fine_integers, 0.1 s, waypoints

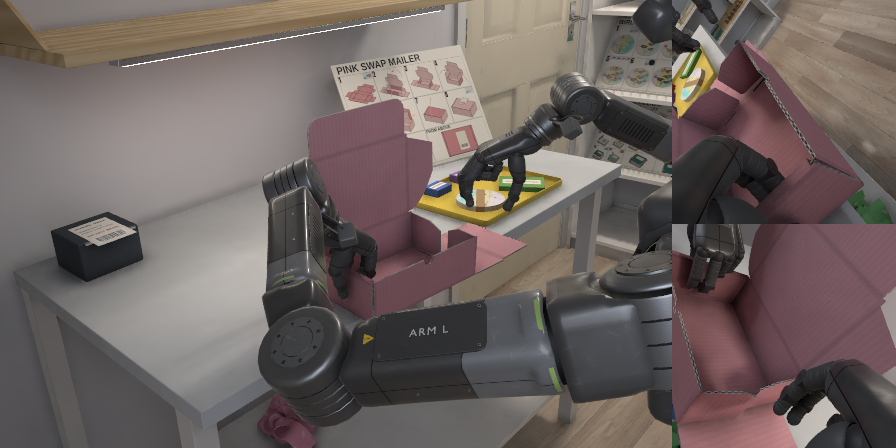R 503 -203 111, 13 9 -99, 79 59 16, 50, tips 15 15 125, 24 79 125, 7 80 126, -10 40 66, -21 39 59. L 566 94 37, 17 2 -99, 16 99 5, 4, tips 16 -38 123, 22 -57 124, 6 -56 123, -10 -43 54, -22 -42 51. Base. Camera -94 749 549, 66 -64 -39, -71 -71 -5
50333,-20261,11099,13763,27359,2148,4999,1457,1456,12471,2380,7944,12546,664,7965,12566,-972,4002,6579,-2142,3936,5944,56598,9380,3662,2409,29631,565,364,1569,-3777,12331,2234,-5683,12378,554,-5600,12320,-980,-4315,5380,-2246,-4198,5095,0,0,0

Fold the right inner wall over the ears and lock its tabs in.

47464,-24433,10096,18326,26786,4779,5106,1464,1413,12442,2377,7950,12544,661,7974,12564,-976,4022,6453,-2098,3929,5858,56477,9570,2362,2372,29856,597,0,1884,-6736,10839,2075,-4507,11892,516,-4519,11792,-987,-4273,5540,-2152,-4193,5042,-23,0,-2
